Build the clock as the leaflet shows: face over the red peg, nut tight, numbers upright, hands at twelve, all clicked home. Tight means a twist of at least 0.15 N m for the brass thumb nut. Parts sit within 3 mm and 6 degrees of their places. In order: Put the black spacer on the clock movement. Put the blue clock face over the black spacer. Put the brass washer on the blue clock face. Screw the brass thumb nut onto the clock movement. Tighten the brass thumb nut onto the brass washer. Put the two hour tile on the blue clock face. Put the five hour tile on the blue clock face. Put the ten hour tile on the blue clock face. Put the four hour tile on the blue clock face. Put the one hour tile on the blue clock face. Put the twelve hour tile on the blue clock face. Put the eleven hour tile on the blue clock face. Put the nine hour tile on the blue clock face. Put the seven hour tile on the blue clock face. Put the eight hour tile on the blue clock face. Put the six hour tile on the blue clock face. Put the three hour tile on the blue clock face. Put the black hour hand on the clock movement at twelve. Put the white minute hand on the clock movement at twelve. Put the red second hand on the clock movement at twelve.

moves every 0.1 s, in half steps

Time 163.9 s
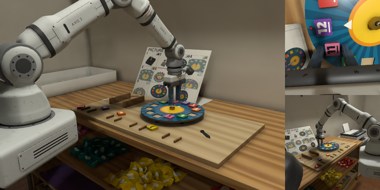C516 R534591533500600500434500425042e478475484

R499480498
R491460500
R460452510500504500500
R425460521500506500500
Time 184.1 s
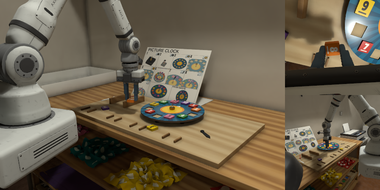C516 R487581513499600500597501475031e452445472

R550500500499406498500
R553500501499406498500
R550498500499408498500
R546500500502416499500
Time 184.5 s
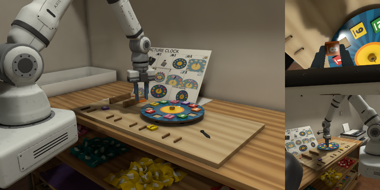C516 R498581513500600500591500541031e457448472

R539502501502426499500
R532512501499440498500
R525522500499454498500
R514524501500472500500
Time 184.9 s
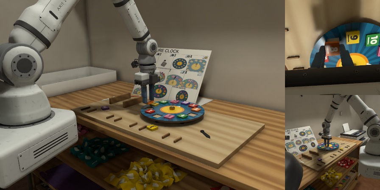C516 R504585514500600500568500574031e462452473

R506522499
hold
R500504500
hold
hold
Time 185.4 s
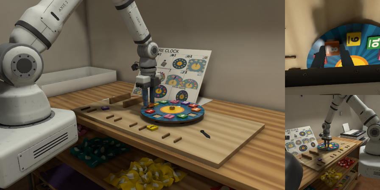C516 R504587514500600500566500575031e464453474

R500506500
R500512500
R501516502
R501514502
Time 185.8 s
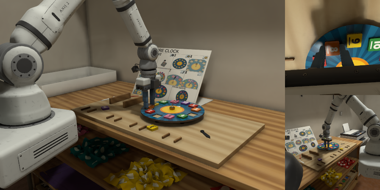C516 R504590514499600500566500575031e465455475

R500514500
R499514498
R500516500
R500520500
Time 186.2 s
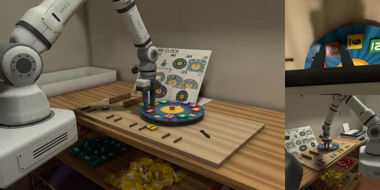C516 R504591514500600500566500575031e465456476

R500520500
hold
hold
R500508500
R500502500500500500511
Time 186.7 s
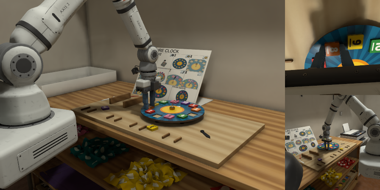C516 R504591514500600500566500575031e466456476

R500500500
hold
hold
hold
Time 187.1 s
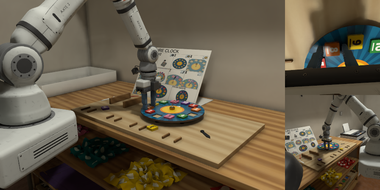C516 R504591514500600500566500575042e465456476

hold
R499474498
R489452501500494500500
R452450517500468500500
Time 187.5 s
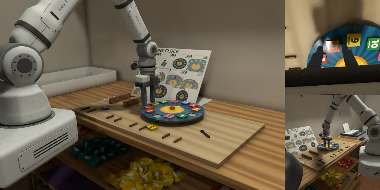C516 R503585514500600500563500578042e463453474

R411464533499442498500
R384482543499424498500
R375492546500418500500
R373500547501414502500
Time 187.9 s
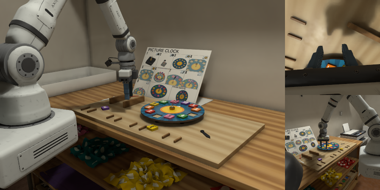C516 R479581523501600500512500599042e449447477

R373502547500414500500
R380504543500420500500
R393510538500430500500
R428532526499452503500
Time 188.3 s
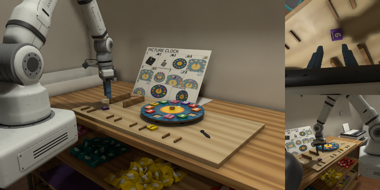C516 R455583532501600500459501591042e436446482

R462552514499474503500
R488550507
R496534502
R500514500
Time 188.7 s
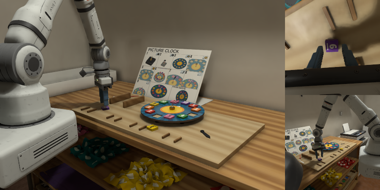C516 R452592533500600499452500588042e436451489

hold
hold
R500500500
R500502500
R502512499500502500500
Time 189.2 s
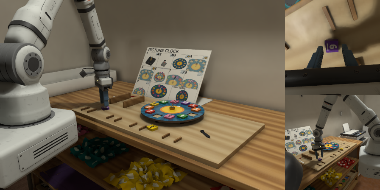C516 R452592533500600500453500588042e436452490

R502520499500506500500
R502520499
R502514499500504500500
hold
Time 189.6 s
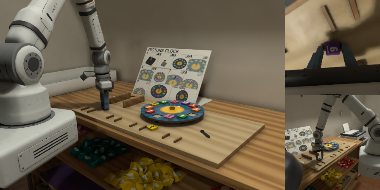C516 R453596533500600500456500590042e437454492

hold
R500498500502500499479
hold
R500500500500500500500
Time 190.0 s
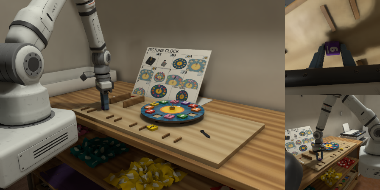C516 R453596533500600500456500590032e437454492

hold
hold
hold
R500480500
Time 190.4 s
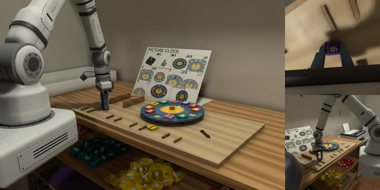C516 R453596533500600500456500590031e437454492

R503456496500502500500
R517432486500510500500
R535426472500520500500
R565450453500536500500
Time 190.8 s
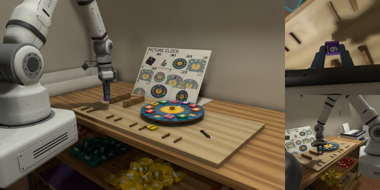C516 R458582529500600501465499594031e437446483

R589482438498548501500
R600498429498556501500
R602500428500558500500
R601500427499558498500
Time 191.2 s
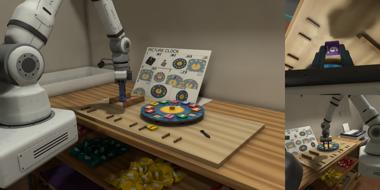C516 R478581514499600501506499600031e447444474

R604500427499556498500
R602500428499556498500
R600500429499556498500
R593500433499552498500
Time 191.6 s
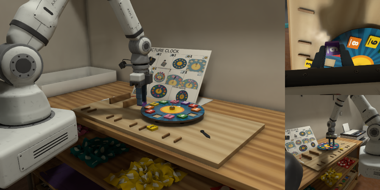C516 R499581499500600500545500589031e458445466

R582502442500546500500
R564512454500536500500
R546522468499526498500
R527526483497514499500
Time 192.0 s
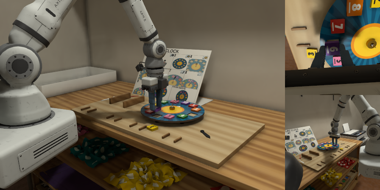C516 R512585490500600500565500576031e467448461

R511522494
R502512499500502500500
hold
hold
hold
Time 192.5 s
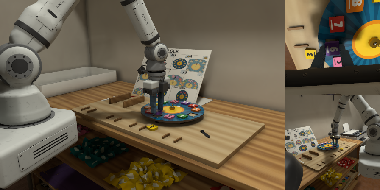C516 R512587490500600500566500575031e469450462

R500506500
R500512500
R501516502
R501514502
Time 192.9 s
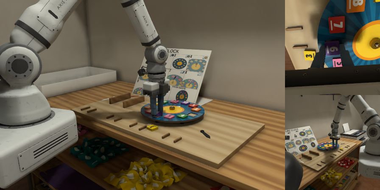C516 R512589490500600500566500575031e470451463

R498514501
R499514498
R500520500
R500522500
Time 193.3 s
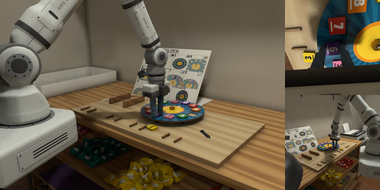C516 R512591490500600500566500575031e471452463

R500522500
hold
hold
R500508500
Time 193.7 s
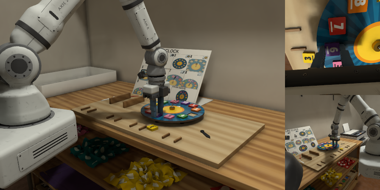C516 R512591490500600500566500575031e471453464

R500502500500500500511
R500500500
hold
hold
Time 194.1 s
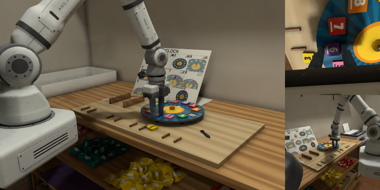C516 R512591490500600500566500575041e471453463

hold
hold
R499482498
R499462494
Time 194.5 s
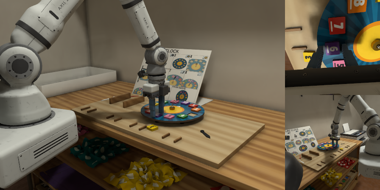C516 R512589490500600500566500575042e471452463

R493450467500506500500
R489456438500512500500
R486476421500514500500
R486500421500514500500
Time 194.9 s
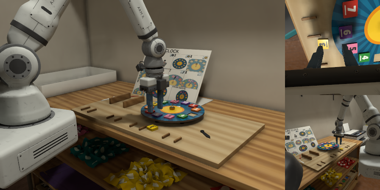C516 R510582479500600500571500570042e465444454

R488524440500512500500
R492536465
R497534486498502501500
R500524496
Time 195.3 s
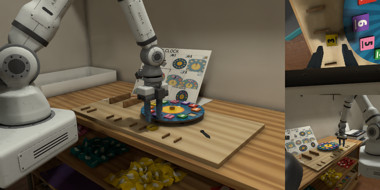C516 R508588470500600500575500566042e469446452

R502512499
R500504500
hold
hold
R498502501500502500500
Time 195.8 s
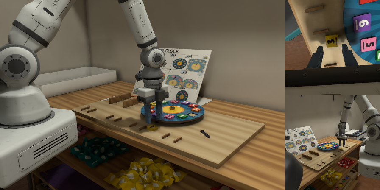C516 R508589470500600500575500566042e470447452

R496508502
R496522502
R498532501
R500530500
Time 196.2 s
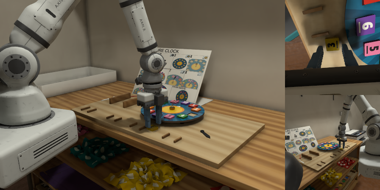C516 R508594471500600500575500566042e473449454

R500522500
R500510500
hold
hold
R500500500500500500479
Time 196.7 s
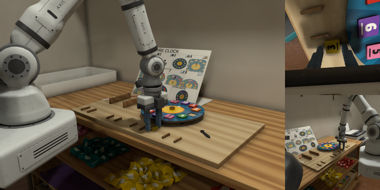C516 R508596471500600500575500566042e475451455

hold
hold
hold
hold
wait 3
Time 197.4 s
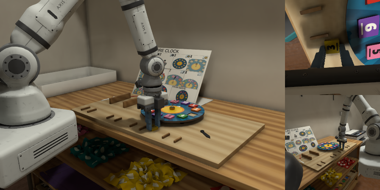C516 R508596471500600500575500566031e475451455

R500478500
R500454500500502500500
R506432503500518500500
R516426509500538500500
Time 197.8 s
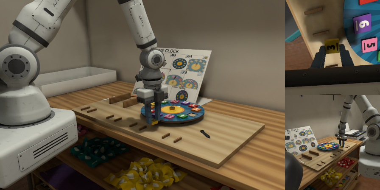C516 R508588471500600500579500562031e469446452

R528450519500562500500
R535480522500582500500
R541498525501592502500
R543500524503594501500
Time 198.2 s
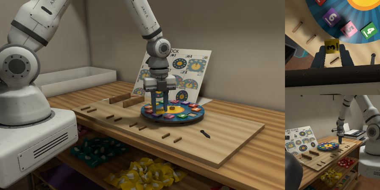C516 R516581475500600500599500512031e468445452

R542500523502594499500
R543500524500594500500
R541500525500594500500
R541500525502594499500
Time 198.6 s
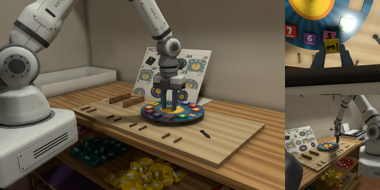C516 R525582481500600500584500446031e472449455

R540500524502594499500
R542498523501594502500
R540500524501594502500
R540500524502594499500
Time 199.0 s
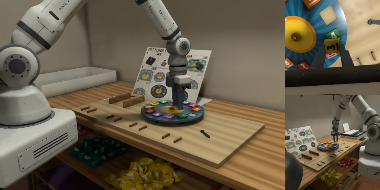C516 R533581486500600500530500405031e476454457

R541500525502592499500
R541498525502592499500
R538500523500586500500
R533500519500576500500
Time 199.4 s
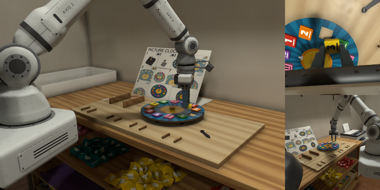C516 R541582490500600500472500404031e480459460

R527512515500560500500
R520522512502546499500
R511526508502526499500
R505522502502510499500
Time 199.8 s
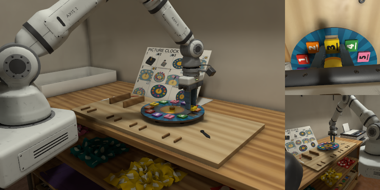C516 R546585493500600500435500424031e484464462

R502512499
R500504500500502500500
hold
hold
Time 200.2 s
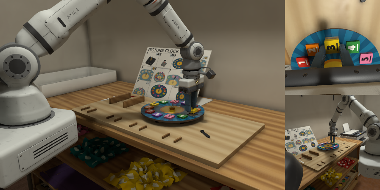C516 R546587493500600500434500425031e485465462

R500508500
R500514500
R500516500
R500514500
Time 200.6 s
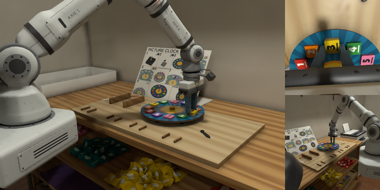C516 R546590493500600500434500425031e486466463

R500514500
R500514500
R500514500
R500520500
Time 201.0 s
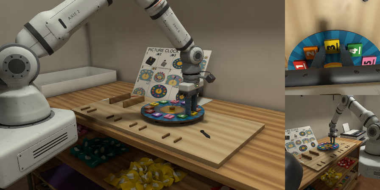C516 R546591493501600500434501425031e486467463

hold
hold
R498510501
R498502501498500501511
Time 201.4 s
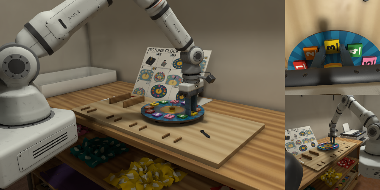C516 R546591493501600500434501425031e486467463

hold
R498500501500500500500
hold
hold
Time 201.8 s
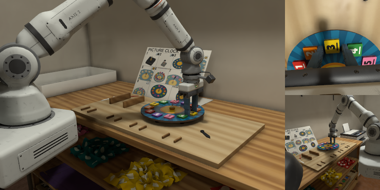C516 R546591493500600500434500425042e486467463

hold
hold
hold
R501482497
R501462493500504500500
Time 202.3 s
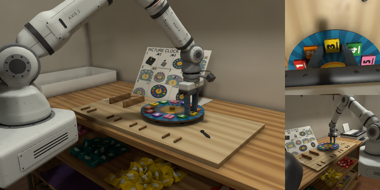C516 R546589493500600500434500425042e486466463

R506452465500520500500
R513458432500536500482
R520474403500550500500
R521494393501558502500
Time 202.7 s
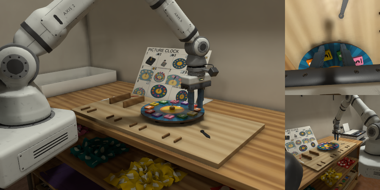C516 R549582481500600500418500442035e484460455

R520512403501554502500
R516524421500544500500
R510536451499528498500
R504544477
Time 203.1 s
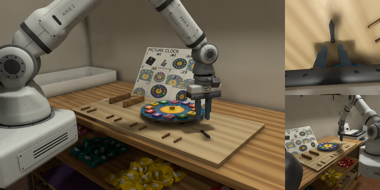C516 R552588464500600500404500472024e488461446

R502540495
R500526500500500500500
R498512501
hold
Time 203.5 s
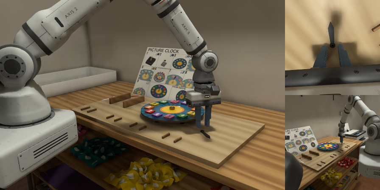C516 R552593463500600500404500472024e491464447

R500500500
hold
R500502500
R500514500
R501524502
R501526502
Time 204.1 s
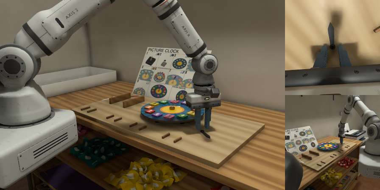C516 R552595463500600500404500472024e492466447

R500518500
hold
R500502500
R500500500500500500483
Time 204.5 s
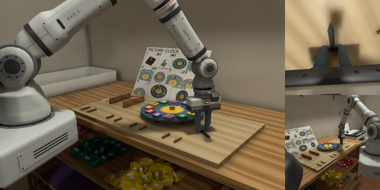C516 R552598463500600500404500472024e493468447

hold
hold
hold
hold
hold
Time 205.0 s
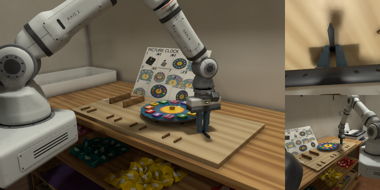C516 R552598464500600500404500472013e493468447

R500478500
R500454500
R498420501500498500500
R493404508500490500500
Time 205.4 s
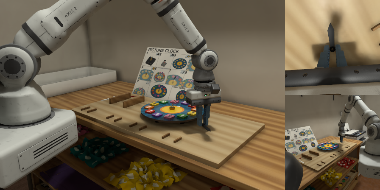C516 R552589464500600500404500472013e489462446

R482424530498460501500
R470460553498428501500
R466486567498412501500
R467494568500408500500
